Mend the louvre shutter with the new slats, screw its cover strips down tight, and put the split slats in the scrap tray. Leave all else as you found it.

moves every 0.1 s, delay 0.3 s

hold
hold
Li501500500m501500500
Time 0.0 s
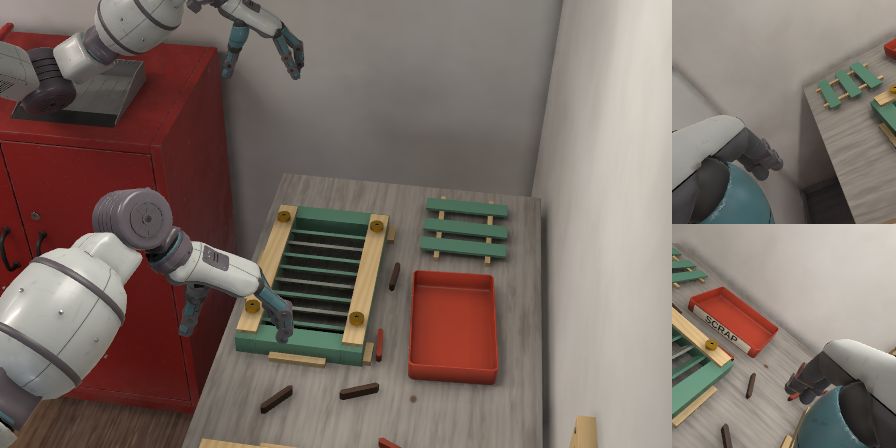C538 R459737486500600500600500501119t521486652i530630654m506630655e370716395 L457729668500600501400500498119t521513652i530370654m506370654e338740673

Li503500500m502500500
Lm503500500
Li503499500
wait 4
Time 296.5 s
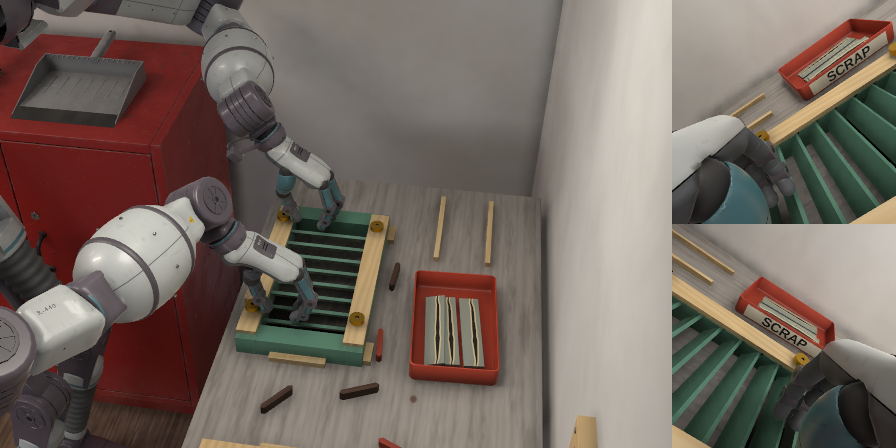C538 R470772532500600500598500482032t520537652i534589655m509590655e386704437 L481773597501600500401501517029t523460651i534411654m509411655e426717715

R489501511t502489502 L491501511t498510502e494492510
R494501514t505490502 L495501514t494515503
R499501516t508492502e512503508 L499502516t490519504
R503500516t511496501 L503502517t487523504
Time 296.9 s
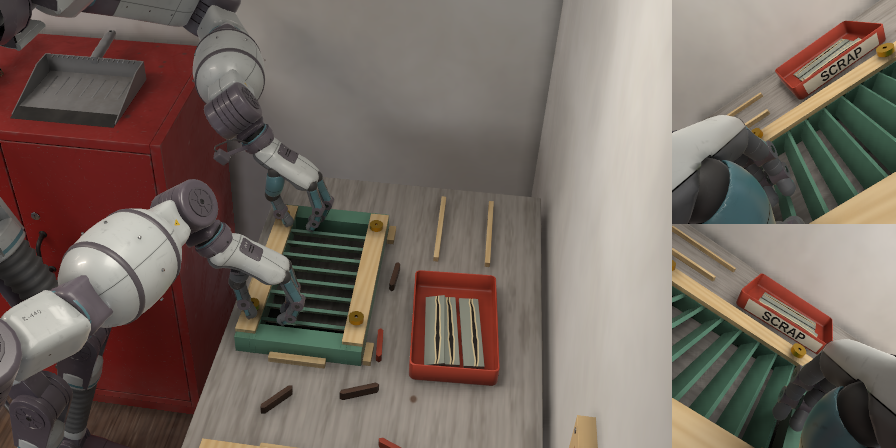C538 R465773533501600500599499483039t512530652i534589655m509590655e384705436 L477772598502600499401502516025t532456650i534411654m509411655e424717717

R509500514t514500501 L508502516t485526504
R513499509t515506501 L512502514t477528503
R516499503t513513500 L513503510t473528502
R515499496t507518499 L511504505t469527501
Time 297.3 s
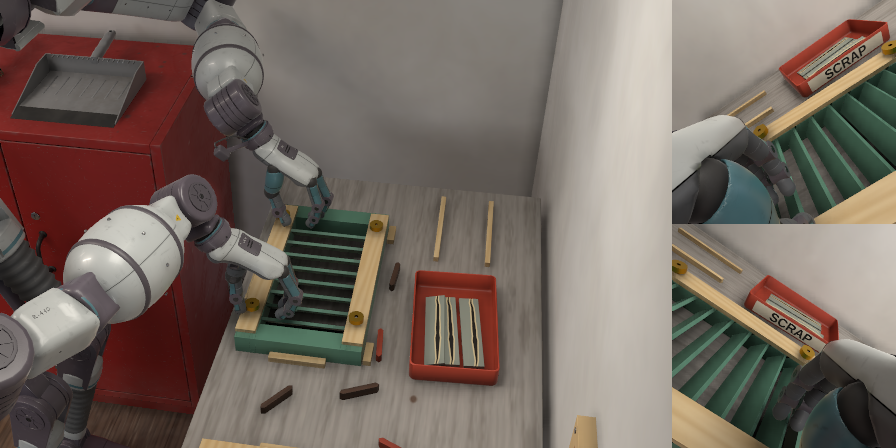C538 R466773537500600500599500483056t515513653i534589655m509590655e388706438 L478772601502600499401502515030t541461651i534411654m509411655e423715719

R511500491t501520498 L506505499t467527500
R506501487t498520498 L501505494t470527499
R499501485t495513498 L495504490t482524498
R493500485t493507499 L492501488
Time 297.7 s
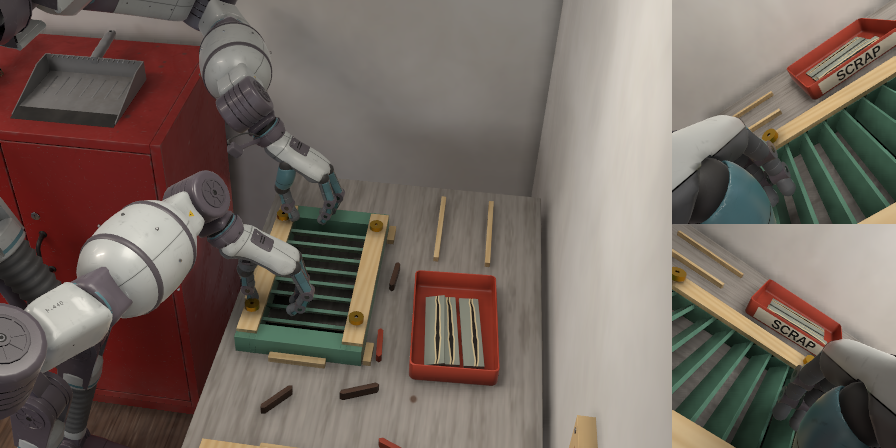C538 R471773537500600500599500483046t531523654i534589655m509590655e390705440 L483771602501600499401501514039t519470652i534411654m509411655e424715718

R489500490t493501500e489494491 L488500490t500504500
R486501494t492496501 L486500493t508499502
R485501501t493491502 L486500498t514493503
R485502506t494487502 L488500503t518488504e497497505
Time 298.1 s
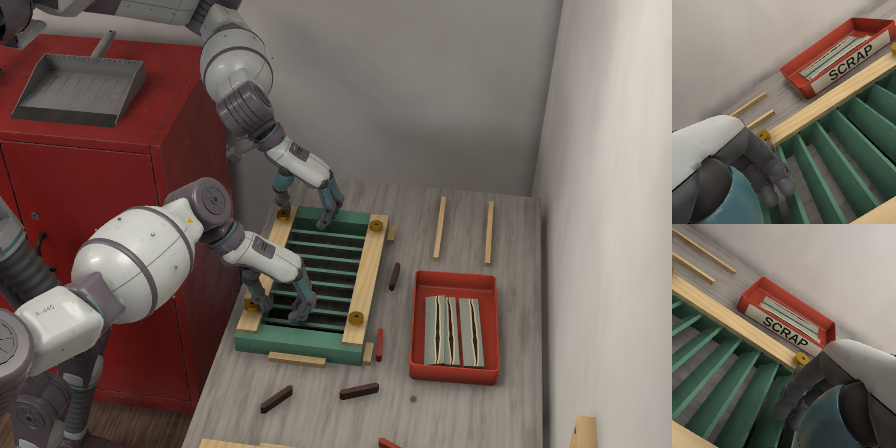C538 R470772532501600500599499483030t527540651i534589655m509590655e386704437 L481773599501600500401501516060t496491649i534411654m509411655e425717716

R488502511t498482503 L492500509t517484503
R491502515t501478504 L496500512t518484501
R496502517t505476504 L501501513t516484500
R501502518t510476504 L507500513t512486499
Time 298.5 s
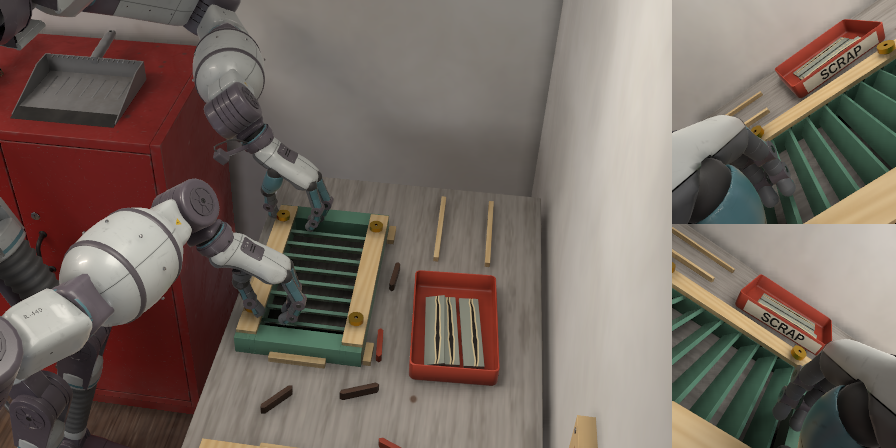C538 R466772532501600500598499483027t515542650i534589655m509590655e384704436 L476772599501600500401501516055t512486653i534411654m509411655e424716717

R508502516t515484503 L512500509t507486499
R514500509t517496502 L516500506t503485498
R516501500t511503501e508497504 L518500499t501483498
R514501493t505508500 L518500493t501480497
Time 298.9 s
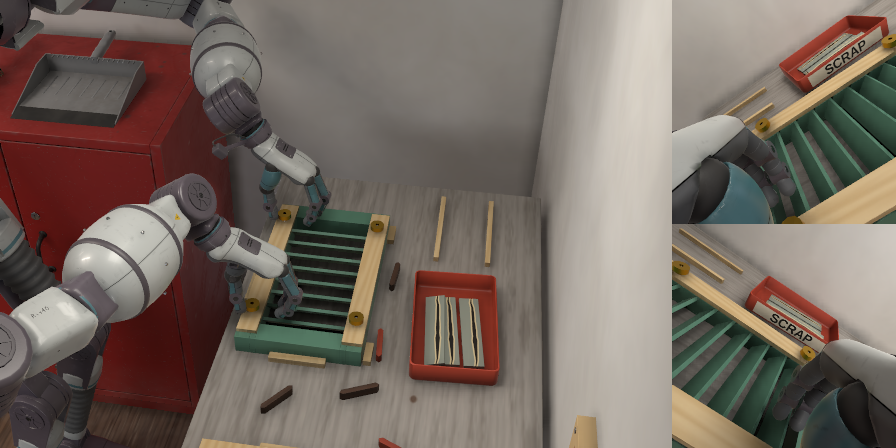C538 R466773538500600500599499484056t517514654i534589655m509590655e388706439 L476773604501600500401501516050t526481654i534411654m509411655e422714721

R509501489t500511499 L514499487t502477497
R505501486t496512499 L511499485t504471497
R501502485t494511499 L507500484t507466496
R497502484t491509499 L500501483t514471496
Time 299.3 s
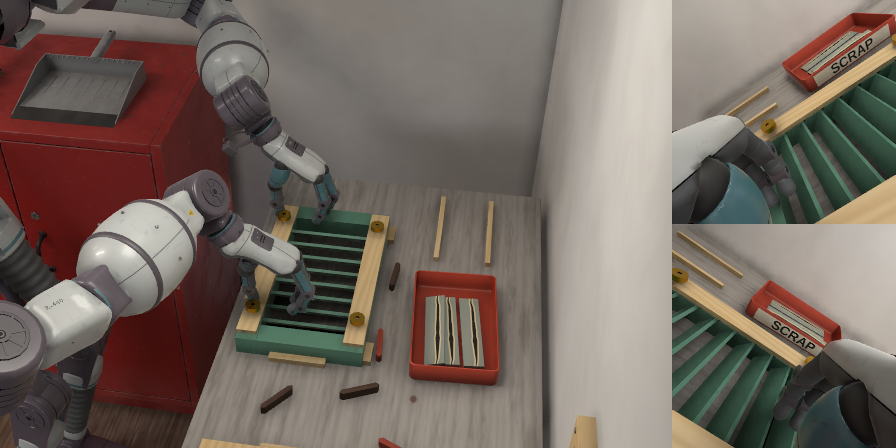C538 R471772537500600500599500483051t530518654i534589655m509590655e390705440 L480773603500600500401500517058t519489654i534411654m509411655e423714719

R490503486t485506499 L491501486t510488497
R484502490t486499500 L486499493t499509502e501502497
R482503499t485492501 L485499501t496517504
R484502507t490488501 L488499507t495517503
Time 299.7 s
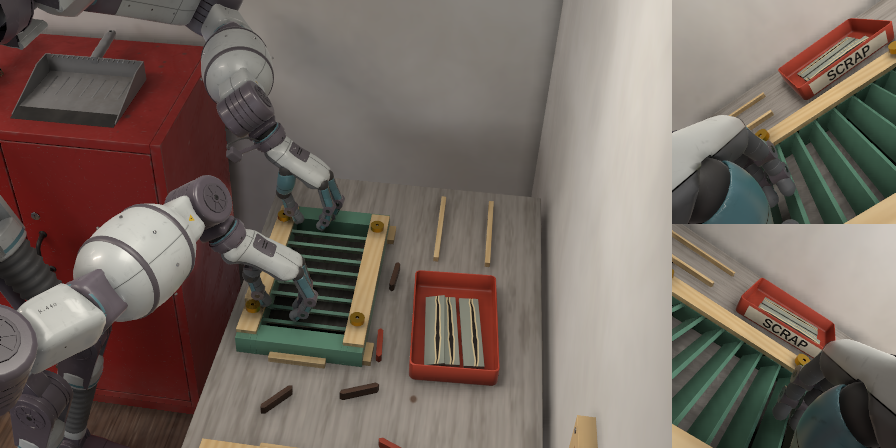C538 R471772532501600500598499482032t531537652i534589655m509590655e386704437 L481773598501600500401501517024t526455649i534411654m509411655e426718715

R489502512t494486501 L491502512t494516502
R493501514t499487501e507503505 L494502515t492517502
R499500516t504490502e512502507 L500502517t488516502
R504500516t508493502 L506502518t485515501
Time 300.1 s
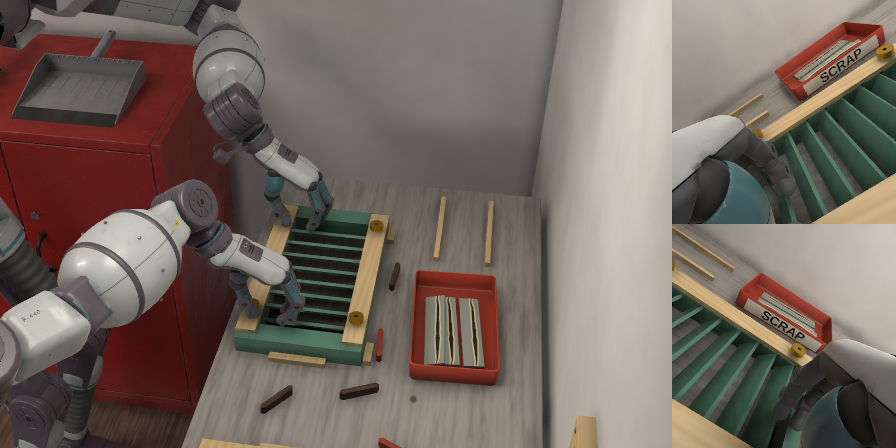C538 R465773532501600500598499483038t512531652i534589655m509590655e384705436 L476772598502600499401502516032t530463652i534411654m509411655e424717716

R510500513t511498502 L512502515t484506500
R514500508t514505501 L516501508t489498499
R516500500t512509500 L516500500t496495500
R514500493t507514500 L513500493t503492500
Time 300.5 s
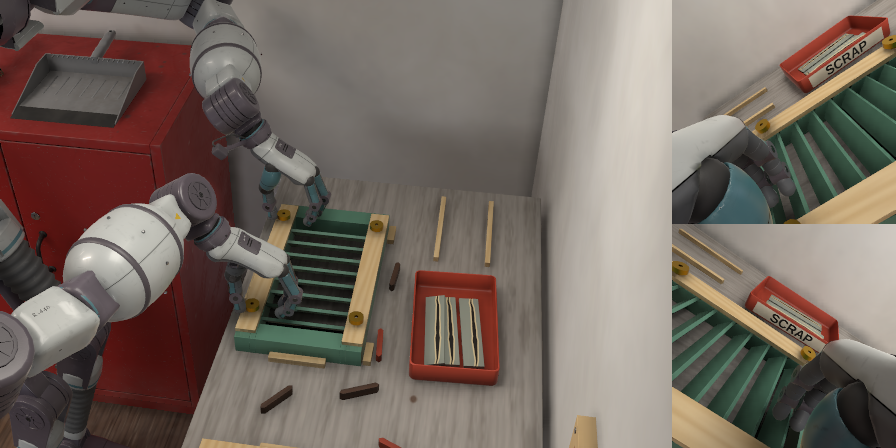C538 R466773538500600500599500483054t514515653i534589655m509590655e388706439 L477773604501600500401501516052t518483654i534411654m509411655e422714721

R510500488t502516499 L511500489t505486500
R506501486t497516499 L507502487t508485499
R500501485t494511498 L500502486t510487499
R495501485 L494502485t512490499e506506490
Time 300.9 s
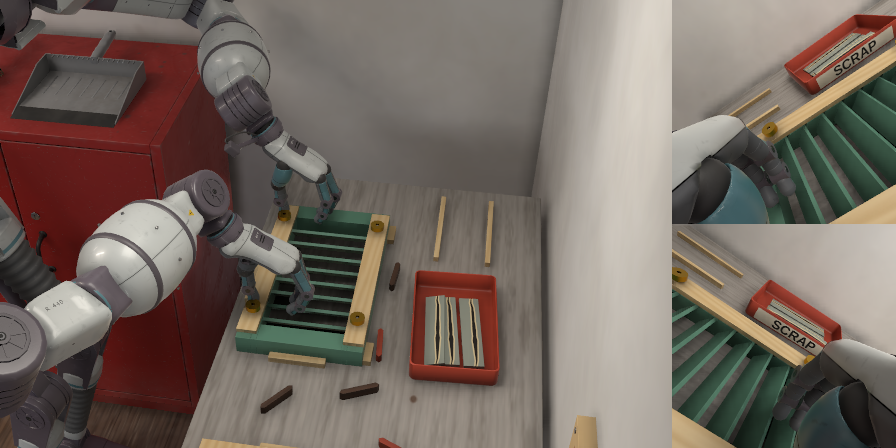C538 R471772537500600500599500483047t529522654i534589655m509590655e390706440 L482772603501600500401501516050t513481653i534411654m509411655e424715719

R489501489t491501499 L488501487t512496500
R485502494t491496500 L485501492t510502501
R484502501t492492501e494499496 L484501500t506507502
R485502507t495488502e498500499 L485501506t503510502
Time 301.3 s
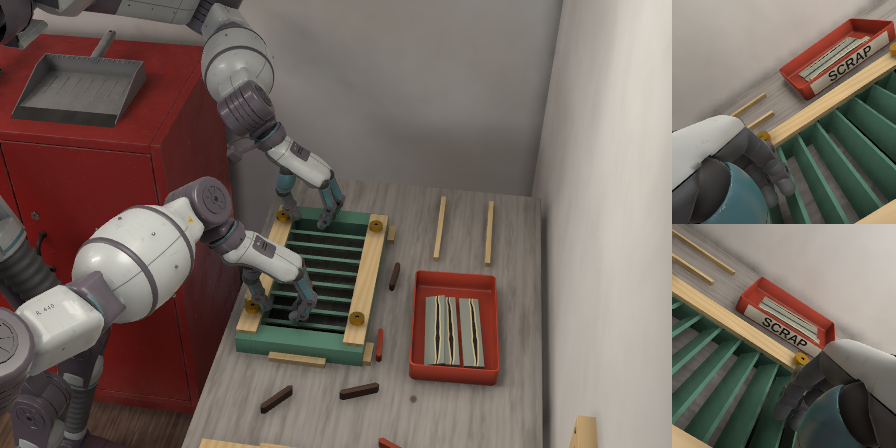C538 R470772532501600500598499483032t526537651i534589655m509590655e386704437 L482772598501600500401501517032t521463651i534411654m509411655e426716715

R488501512t499485503e503503502 L489502512t499512502
R490501514t502485503e505506505 L491502514t495513502
R485501514t506486503e502506503 L487501512t492513502
R480499512t511490502e498504501 L482501511t490513502
